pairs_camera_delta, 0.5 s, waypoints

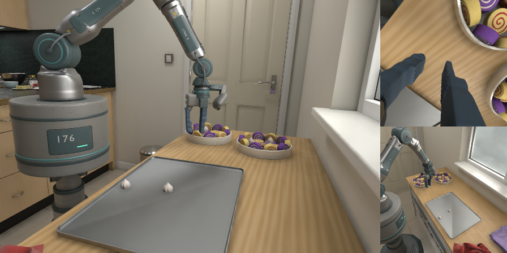R 40 15 1004, -3 97 24, 97 -2 22, 35. Base. Camera 335, 3 -97 -23

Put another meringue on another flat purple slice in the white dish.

position x=-45 y=+42 z=-186 rotation rx=-0.6 ry=+4.7 rz=+1.4 | base forward=+0 left=+0 turn_left=+0.0
